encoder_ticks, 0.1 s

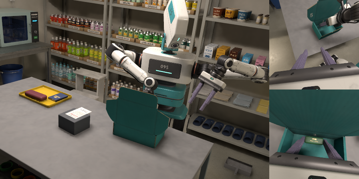R joints 111 6 -116 86 -99 65 89, 587 -7 36, 51 -4 -86, -9 -100 0, 84. L joints 138 76 -111 123 -68 75 26, 414 244 181, 35 -36 -87, -41 -89 20, 60. Torso joints 309. Base. Camera 1672 304 718, -89 -28 -37, -34 94 9
3309,2120,728,3026,918,2788,3057,84,3619,2912,782,3446,1278,2904,2343,60,309,0,0,2048

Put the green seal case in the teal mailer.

3298,2117,721,3026,906,2780,3066,81,3619,2913,782,3446,1278,2904,2343,60,309,0,0,2048
